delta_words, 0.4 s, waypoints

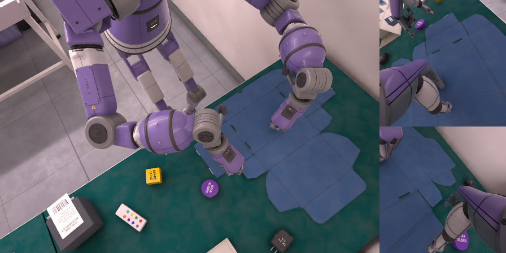R 38 777 188, -18 98 5, 77 17 -62, 65, tips 15 -8 124, 15 101 125, 6 44 75, -10 40 66. L 238 805 342, 21 95 22, 64 -31 70, 22, tips 15 -21 124, 15 -72 125, 6 -43 74, -10 -40 66. Base. Camera 830, -10 92 38, 99 10 0

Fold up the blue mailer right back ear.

R right 4 down 33 near 2 tipnear 1 tipleft 1 close 1t500500500i500500500m500500500r500500501 L left 1 down 10 tipaway 1 open 13t499500500i497475499m500500501r499500500 B500500500
